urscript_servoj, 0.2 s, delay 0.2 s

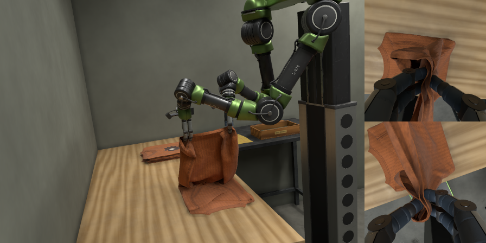R joints -17 -18 143 28 -94 138, 334 -94 288, 6 -2 -100, -37 -93 0, 0, tips 0 -8 146, 12 5 147, -12 4 147. L joints -29 26 89 39 -94 123, 533 -114 286, -1 -5 -100, -11 -99 5, 0, tips 0 12 146, 12 -4 146, -12 -4 148. Torso joints 772. Base. Camera 928 1213 646, -27 -94 -20, -95 30 -12
servoj([-0.3048, -0.3119, 2.4955, 0.4872, -1.6455, 2.4075]) # right
rq_move(255) # right
set_thumb([0.000, -0.008, 0.146]) # right
set_index([0.012, 0.005, 0.147]) # right
set_middle([-0.012, 0.004, 0.147]) # right
servoj([-0.5026, 0.4580, 1.5537, 0.6808, -1.6485, 2.1514]) # left
rq_move(255) # left
set_thumb([0.000, 0.012, 0.146]) # left
set_index([0.012, -0.004, 0.146]) # left
set_middle([-0.012, -0.004, 0.148]) # left
set_torso([0.772])
set_base([0.000, 0.000, 0.0000])

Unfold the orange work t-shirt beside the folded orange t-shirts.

servoj([-0.5439, -0.2449, 2.3392, 0.3283, -1.6162, 2.4769]) # right
set_thumb([0.000, 0.027, 0.122]) # right
set_index([0.012, -0.022, 0.130]) # right
set_middle([-0.012, -0.024, 0.129]) # right
servoj([-0.3915, 0.3516, 1.5732, 0.7964, -1.6084, 2.0222]) # left
set_thumb([0.000, -0.024, 0.122]) # left
set_index([0.012, 0.022, 0.130]) # left
set_middle([-0.012, 0.026, 0.129]) # left
set_base([0.000, 0.000, 0.0001])
